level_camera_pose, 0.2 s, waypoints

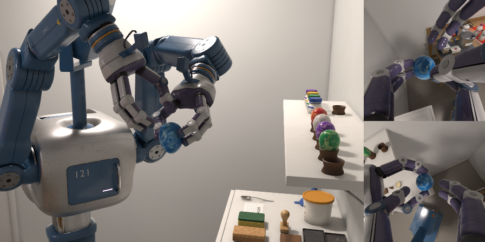R -46 153 724, 56 81 -17, -54 20 -82, 57, tips 0 -37 145, 12 37 147, -12 37 147. L -18 191 723, -35 53 -77, -86 13 49, 37, tips 0 28 145, 12 -28 147, -12 -26 146. Camera 1582, 0 22 97, 100 1 0
R488538431556581483446520418057t500500500i500500500m500500500 L496548431465553423414513549037t500500500i500500500m500500500

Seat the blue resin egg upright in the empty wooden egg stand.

R494546429556581483446520418056i500499499m500499499 L495547431465553423414513549021t500486496i500511497m500509497
